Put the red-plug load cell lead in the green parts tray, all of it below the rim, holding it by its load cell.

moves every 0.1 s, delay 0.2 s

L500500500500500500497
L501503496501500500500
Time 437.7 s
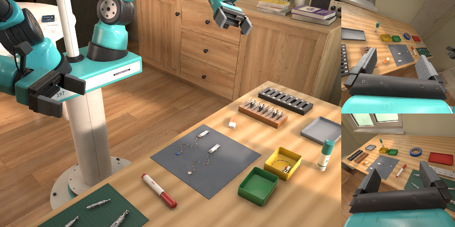C533 R443587403595520475474500403094 L554581513516523404409467477094

L503507490503499500494
L507512481505499501500
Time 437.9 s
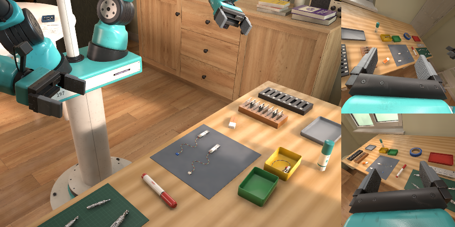C533 R443587403595520475474500403094 L554581513516523404409467476091

L509517472507498501493
L511523465509497501500
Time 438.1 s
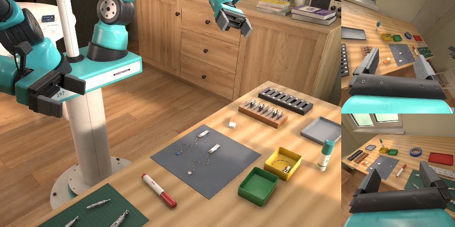C533 R443587403595520475474500403094 L555583510517526405409467475085

L513525461510496501492
L514526459510496500500
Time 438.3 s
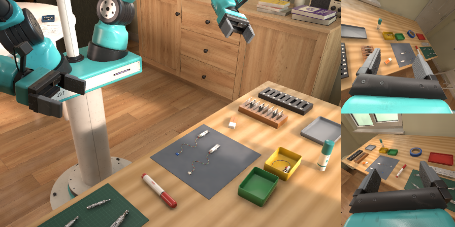C533 R443587403595520475474500403094 L557587503518532407410468472078

L513526459510496500492
L513527459510495500500
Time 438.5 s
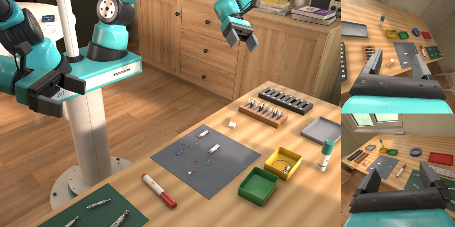C533 R443587403595521475474500403094 L560593494520539410411470467070

L514526459510494499493
L515526458510493499500
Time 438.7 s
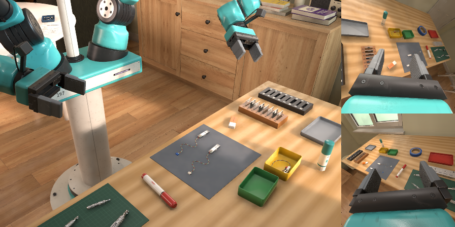C533 R443587403595521475474500403094 L563599485523546414412472462062

L514526459510493499492
L514526460509493498500
